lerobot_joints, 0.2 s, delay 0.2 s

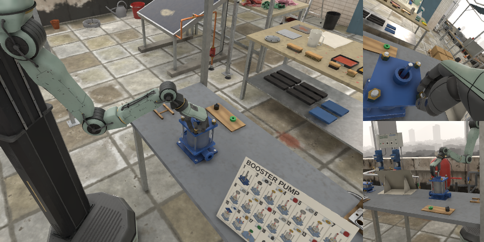R joints -25 17 102 -1 -82 2, 615 266 212, 0 0 -100, 92 39 0, 13, tips 19 41 149, 31 73 150, 8 72 150, -13 48 80. Torso joints 822. Base. Camera 850 -624 1049, -25 72 -65, 95 33 0
{"j1.pos": -24.9, "j2.pos": 17.1, "j3.pos": 102.0, "j4.pos": -1.1, "j5.pos": -82.0, "j6.pos": 1.5, "grip.pos": 11, "thumb_x.pos": 19.4, "thumb_y.pos": 40.7, "thumb_z.pos": 148.7, "index_x.pos": 31.0, "index_y.pos": 73.3, "index_z.pos": 150.3, "middle_x.pos": 8.0, "middle_y.pos": 71.9, "middle_z.pos": 150.0, "ring_x.pos": -13.2, "ring_y.pos": 48.2, "ring_z.pos": 79.7, "t1.pos": 821.7, "forward.pos": 0.0, "left.pos": 0.0, "turn_left.pos": 0.0}

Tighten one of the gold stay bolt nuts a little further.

{"j1.pos": -25.9, "j2.pos": 17.1, "j3.pos": 102.1, "j4.pos": -3.9, "j5.pos": -82.2, "j6.pos": 5.5, "grip.pos": 0, "thumb_x.pos": 22.7, "thumb_y.pos": 67.9, "thumb_z.pos": 137.6, "index_x.pos": 28.3, "index_y.pos": 57.7, "index_z.pos": 144.6, "middle_x.pos": 7.1, "middle_y.pos": 57.1, "middle_z.pos": 143.4, "ring_x.pos": -13.2, "ring_y.pos": 48.6, "ring_z.pos": 73.8, "t1.pos": 821.7, "forward.pos": 0.0, "left.pos": 0.0, "turn_left.pos": 0.0}
